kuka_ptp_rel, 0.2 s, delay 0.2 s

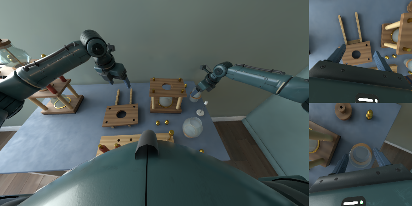R joints 77 53 -92 82 86 -57 -6, 570 -297 73, 29 20 -94, 58 -82 0, 74. L joints 76 38 -68 101 72 -93 38, 515 148 203, 24 -9 -97, -34 -94 0, 84. Torso joints 329. Base. Head -3 50. Camera 106 -4 532, 64 -3 -77, -5 -100 0

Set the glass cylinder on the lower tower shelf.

R: GRIP(52.3)
